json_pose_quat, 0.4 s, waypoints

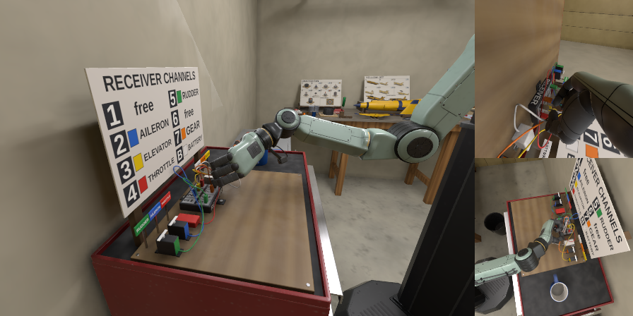R 751 -275 56, 71 -49 -50, 56 83 0, 3, tips 22 40 129, 24 73 130, 8 53 88, -13 48 78. Camera 888 269 345, -33 -86 -38, -93 37 -2
{"arm": {"position": [0.751, -0.275, 0.056], "rotation": [0.476, 0.256, 0.829, -0.146], "gripper": 0.003, "thumb": [0.022, 0.040, 0.129], "index": [0.024, 0.073, 0.130], "middle": [0.008, 0.053, 0.088], "ring": [-0.013, 0.048, 0.078]}}

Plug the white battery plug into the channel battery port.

{"arm": {"position": [0.718, -0.247, 0.079], "rotation": [0.458, 0.258, 0.839, -0.142], "gripper": 0.004, "thumb": [0.023, 0.040, 0.129], "index": [0.024, 0.072, 0.131], "middle": [0.007, 0.053, 0.090], "ring": [-0.013, 0.048, 0.079]}}
